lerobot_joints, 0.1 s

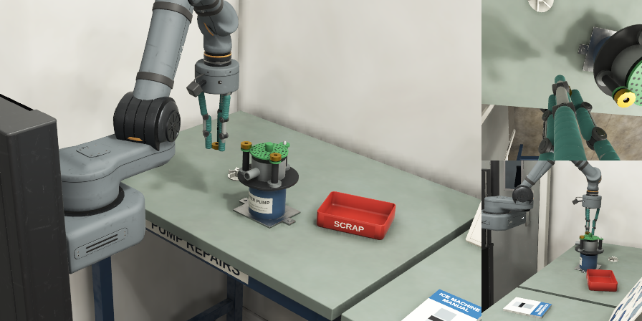R joints 0 -24 27 105 -15 57 -43, 543 141 153, -1 -1 -100, 79 -61 0, 23. Torso joints 819. Base. Camera -686 -1116 912, 66 63 -42, 70 -72 2
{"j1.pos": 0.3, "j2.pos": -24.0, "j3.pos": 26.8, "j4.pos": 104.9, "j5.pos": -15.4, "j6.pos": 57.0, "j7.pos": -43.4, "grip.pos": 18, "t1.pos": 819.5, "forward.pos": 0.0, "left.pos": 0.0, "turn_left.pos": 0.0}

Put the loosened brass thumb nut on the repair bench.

{"j1.pos": -3.2, "j2.pos": -26.0, "j3.pos": 29.8, "j4.pos": 111.4, "j5.pos": -11.8, "j6.pos": 45.8, "j7.pos": -7.2, "grip.pos": 11, "t1.pos": 819.7, "forward.pos": 0.0, "left.pos": -0.2, "turn_left.pos": 0.0}
